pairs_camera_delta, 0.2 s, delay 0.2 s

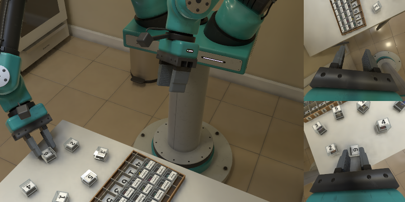R -272 119 859, 49 87 5, -74 45 -50, 27. L 45 -40 798, -18 96 23, -46 -29 84, 48. Camera 1488, 0 -74 -67

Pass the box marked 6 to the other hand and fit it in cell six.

R: position x=+2 y=-10 z=-9 rotation rx=-0.8 ry=-0.3 rz=+0.0 grip=-27 | L: position x=-4 y=+2 z=+1 rotation rx=+0.0 ry=+0.3 rz=-0.4
